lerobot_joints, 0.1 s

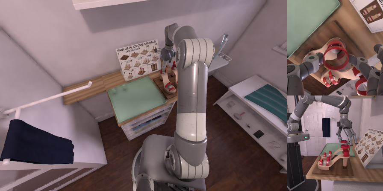R joints -11 41 -5 68 -20 81 -6, 728 97 184, 4 1 -100, 98 -19 3, 50, tips 0 -37 175, 30 95 176, 0 37 177, -30 95 176. Torso joints 814. Camera 8 167 757, 57 9 -82, 15 -99 0
{"j1.pos": -10.9, "j2.pos": 40.9, "j3.pos": -4.7, "j4.pos": 68.4, "j5.pos": -19.7, "j6.pos": 81.4, "j7.pos": -6.3, "grip.pos": 33, "thumb_x.pos": 0.0, "thumb_y.pos": -36.7, "thumb_z.pos": 174.7, "index_x.pos": 30.3, "index_y.pos": 94.5, "index_z.pos": 175.8, "middle_x.pos": 0.0, "middle_y.pos": 36.8, "middle_z.pos": 177.2, "ring_x.pos": -30.3, "ring_y.pos": 94.7, "ring_z.pos": 176.2, "t1.pos": 813.6}

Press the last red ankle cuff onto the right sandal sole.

{"j1.pos": -10.9, "j2.pos": 41.3, "j3.pos": -4.7, "j4.pos": 68.3, "j5.pos": -19.8, "j6.pos": 81.8, "j7.pos": -6.4, "grip.pos": 23, "thumb_x.pos": 0.0, "thumb_y.pos": -5.4, "thumb_z.pos": 164.3, "index_x.pos": 30.3, "index_y.pos": 94.7, "index_z.pos": 175.7, "middle_x.pos": 0.0, "middle_y.pos": -12.6, "middle_z.pos": 156.4, "ring_x.pos": -30.3, "ring_y.pos": 94.9, "ring_z.pos": 176.1, "t1.pos": 812.6}
